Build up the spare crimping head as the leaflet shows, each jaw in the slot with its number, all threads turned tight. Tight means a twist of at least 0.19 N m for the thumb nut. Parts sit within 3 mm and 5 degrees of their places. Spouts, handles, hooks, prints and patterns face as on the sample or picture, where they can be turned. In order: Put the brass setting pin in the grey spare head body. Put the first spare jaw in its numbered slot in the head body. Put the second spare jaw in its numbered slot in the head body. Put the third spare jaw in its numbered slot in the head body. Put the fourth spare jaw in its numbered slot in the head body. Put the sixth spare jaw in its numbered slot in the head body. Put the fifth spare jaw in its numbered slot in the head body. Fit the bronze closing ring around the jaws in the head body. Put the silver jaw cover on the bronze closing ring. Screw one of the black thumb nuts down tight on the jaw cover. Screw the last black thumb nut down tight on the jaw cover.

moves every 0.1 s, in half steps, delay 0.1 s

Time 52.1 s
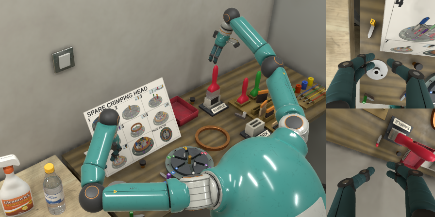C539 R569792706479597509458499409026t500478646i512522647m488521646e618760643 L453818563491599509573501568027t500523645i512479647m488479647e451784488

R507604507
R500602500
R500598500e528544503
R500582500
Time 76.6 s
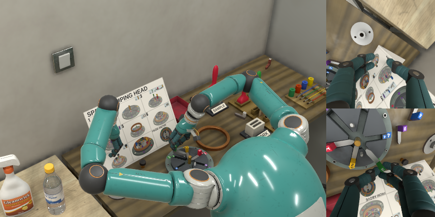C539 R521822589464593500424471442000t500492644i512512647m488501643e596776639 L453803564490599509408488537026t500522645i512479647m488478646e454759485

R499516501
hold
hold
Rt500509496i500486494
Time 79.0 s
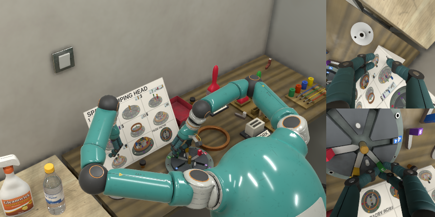C539 R523832590464593494426468441000t500491645i512512647m488501643e601783641 L453803564490599509408488537026t500522645i512479647m488478646e454760486

Rt500497500i500503500m500503500
R500500500t500496500i500504500m500505500
R500496500t500491501i500508500m500513502
R500484500t500490501i500509500m500519503
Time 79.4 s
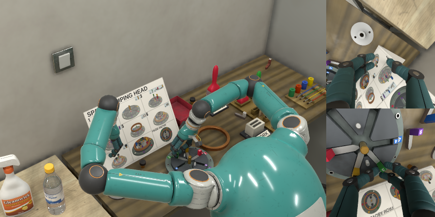C539 R523832590465593494426468442004t500488645i512515647m488503643e601783641 L453803564490599509408488537026t500522645i512479647m488478646e454760485

R500472497i500505499m500514502
R496460487497506500500t500496500i500501500
R491456475496516499500i500499500m500503501
R487464462490532496500t500499500
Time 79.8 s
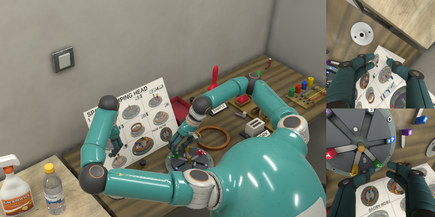C539 R522827589464593494425467443025t500479646i512522646m488520646e600780641 L453803564490599509408488537026t500522645i512479647m488478646e454760485

R483478452486546494500
R479484442483556494500e436484471
R477486435483560494500e431480462 Le501494499
R477492429483564494500
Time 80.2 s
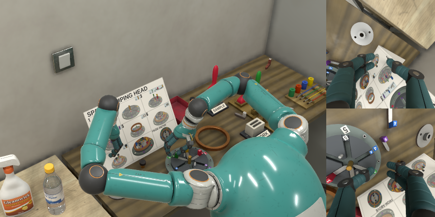C539 R519821579466594496410467473027t500478646i512521647m488522647e588776636 L453804564490599509408488537026t500522645i512479647m488478646e454760486

R477498429483564494500
R477506429483564494500
R477510432484562496500
R479514439486558497500
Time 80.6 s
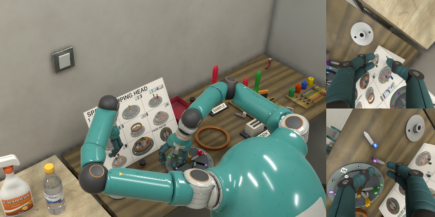C539 R514821561471596500408472527027t500478646i512521647m488522647e573774625 L453803564490599509408488537026t500522645i512479647m488478646e454759485

R481516448487552499500
R486520460490540499500
R489524469492530500500
R494528480496516501500
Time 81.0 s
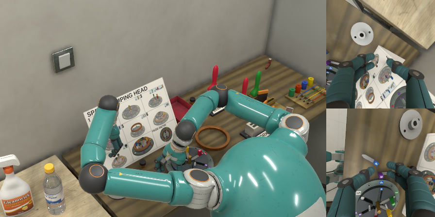C539 R510825551473596503423477560027t500478646i512521647m488522647e563777615 L453803564490599509408488537026t500522645i512479647m488478646e454759485

R497526492
R500516497500500500500
R500506500
hold
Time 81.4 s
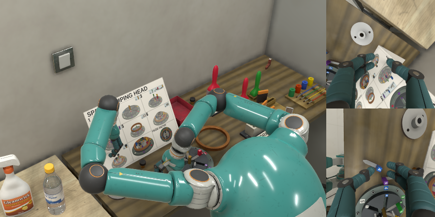C539 R509829549473596503426477563027t500478646i512521647m488522647e561780612 L453803564490599509408488537026t500522645i512479647m488478646e454759485

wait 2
R500512500t500505500i500495500m500495500
R500522500
R501526499t500505500i500495500m500495500
R500522500t500505500i500495500m500495500
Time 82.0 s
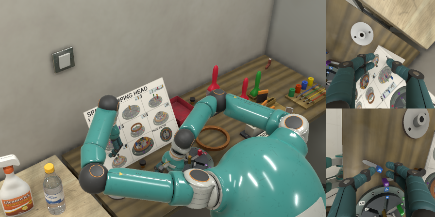C539 R509831549473596503426477563020t500481646i512518647m488518647e561782613 L453803564490599509408488537026t500522645i512479647m488478646e454759485

R500516500t500505500i500495500m500495500
R500508500t500505500i500495500m500495500
Rt500505500i500495500m500495500
Rt500501500i500495500m500499500
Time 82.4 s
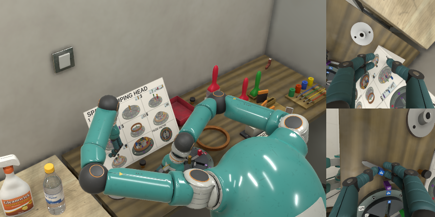C539 R509835549473596503426477563010t500486646i512513647m488514647e561784613 L453803564490599509408488537026t500522645i512479647m488478646e454759485

Rt500499500i500495500
Ri500495500
Rt500505498i500498499m500495498
Rt500510496i500496497m500492497
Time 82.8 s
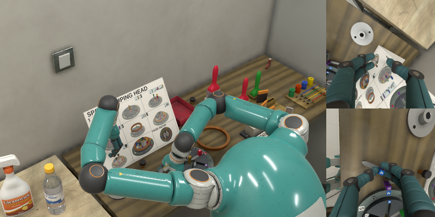C539 R509835549473596503426477563006t500487646i512507647m488513647e561784613 L453803564490599509408488537026t500522645i512479647m488478646e454759485

Rt500514494i500493496m500489496
Rt500513494m500488495
Rt500511495m500487495
hold
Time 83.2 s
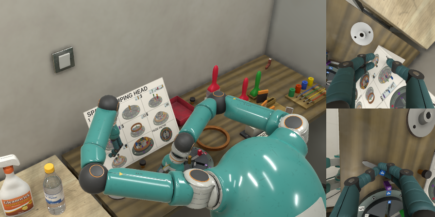C539 R509835549473596503426477563000t500491645i512502644m488513647e561784613 L453803564490599509408488537026t500522645i512479647m488478646e454759485

R500498500
R500486500e500484503
R500472500
R500456500
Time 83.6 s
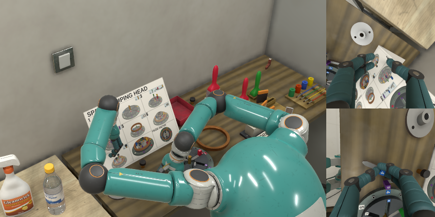C539 R509833549473596503426477563000t500491645i512501643m488513647e561783613 L453804564490599509408488537026t500522645i512479647m488478646e454759485

R501442501500498500500
R506436508500488497500
R510438516503476494500
R511456520504460490500
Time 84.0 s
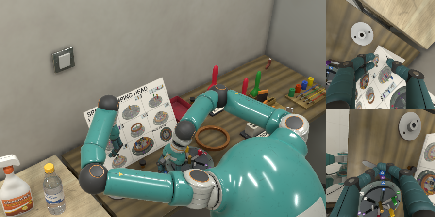C539 R510822550473596502423478560000t500491645i512501643m488513647e562776613 L453803564490599509408488537026t500522645i512479647m488478646e454759485

R511474523504446490500
R513486524504440490500
R514492525503440489500
R514494525501440490500
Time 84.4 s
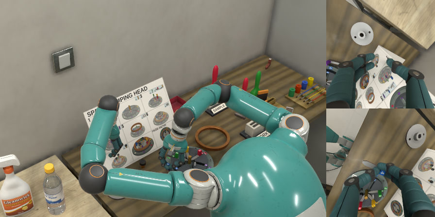C539 R513815555481598496404483523000t500491645i512501643m488513647e565773617 L453803564490599509408488537026t500522645i512479647m488478646e454759485

R516498527499438493500
R516500527497438494500
R514500528497438494500
R514502528497438497500
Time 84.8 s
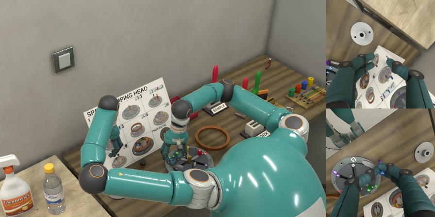C539 R517815561490599488403488477000t500491645i512501643m488513647e569776622 L453803564490599509408488537026t500522645i512479647m488478646e454759485

R516504527496438499500e520510517
R516506527494438497500
R516508527493438499500t500510496m500486494
R514512525492440500500
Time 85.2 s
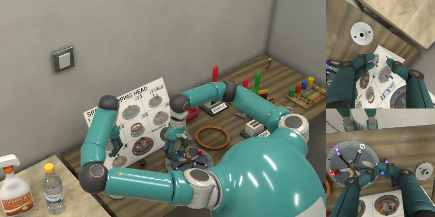C539 R520816567499598481424487436000t500491645i512501643m488513647e573778625 L453803564490599509408488537026t500522645i512479647m488478646e454759485

R513510524490442501500
R511510520489446503500e514500511
R509512517490452501500e514492511
R509524517493464501500e511506508
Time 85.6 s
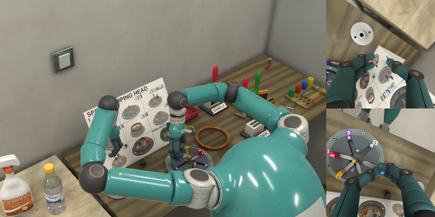C539 R523818572507596475456480412000t500491645i512501643m488513647e577782628 L453804564490599509408488537026t500522645i512479647m488478646e454759485

R510534516494476503500
R507534510496488501500
R501526504
R500516500
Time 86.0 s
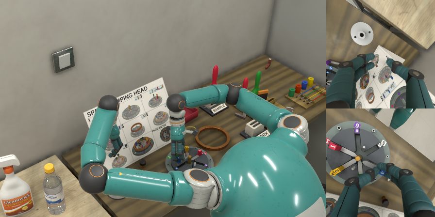C539 R525825574511595472471476407000t500491645i512501643m488513647e579785630 L453803564490599509408488537026t500522645i512479647m488478646e454759485

hold
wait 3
R501500501
R504502504500502503500
R506504506499504504500
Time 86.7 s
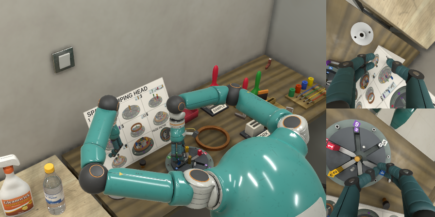C539 R525826574511595472470476407000t500491645i512501643m488513647e580786630 L453803564490599509408488537026t500522645i512479647m488478646e454759485

R506506506497504503500
R506508506
R503510503499500501500
R500512500
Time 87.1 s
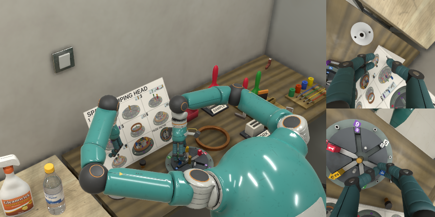C539 R526827575508595471469475408000t500491645i512501643m488513647e582788632 L453803564490599509408488537026t500522645i512479647m488478646e454759485

R500512500
R500510500
R500510500
R500510500
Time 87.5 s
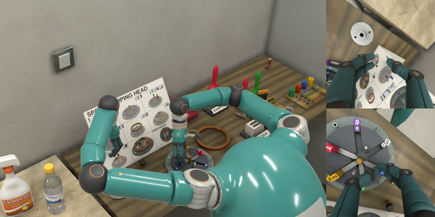C539 R526830575507595470469474409000t500491645i512501643m488513647e583790632 L453803564490599509408488537026t500522645i512479647m488478646e454759485

R500510500
R500508500
hold
hold
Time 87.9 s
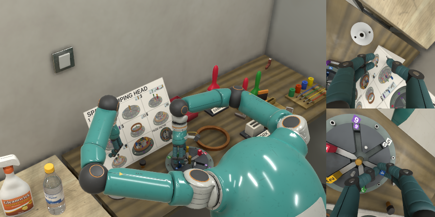C539 R526832575507595470469474409000t500491645i512501643m488513647e583791632 L453803564490599509408488537026t500522645i512479647m488478646e454759485

R500502500500502500500t500507497m500489496
Rt500503499i500499500m500496499
Rt500499500i500501500m500501500
R500500500t500498500i500502500m500502500
Rt500496500i500504500m500503500
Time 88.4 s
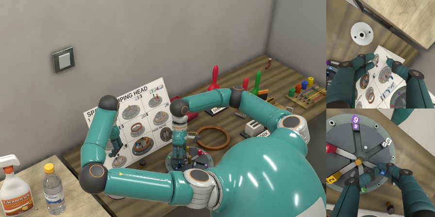C539 R526832575507595470468474409001t500490645i512501644m488515647e583791632 L453803564490599509408488537026t500522645i512479647m488478646e454759485

R500496500t500495500i500505500m500504499
R500486500t500489500i500515502m500509499
R499474499t500491500i500515502m500506499
R496466496501508499500i500513502m500502500
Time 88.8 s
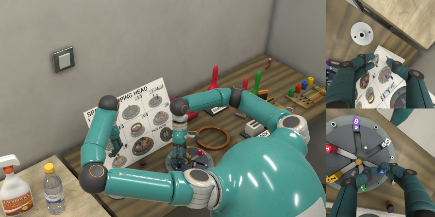C539 R526830575507595470468474409018t500481645i512511645m488521647e583790632 L453803564490599509408488537026t500522645i512479647m488478646e454759485

R493462490504518499500
R491470486506532500500i500504501
R490482484507544499500
R487488482506554497500
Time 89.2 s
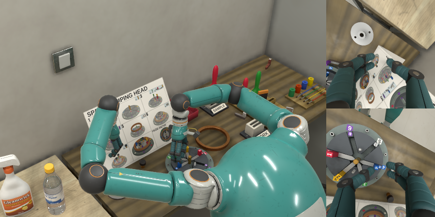C539 R525823574504596472456477413026t500478645i512520646m488522647e582786631 L453803564490599509408488537026t500522645i512479647m488478646e454759485

R484492479506558497500
R484496476506560500500e487478493
R484498476506562500500
R486500477501562501500
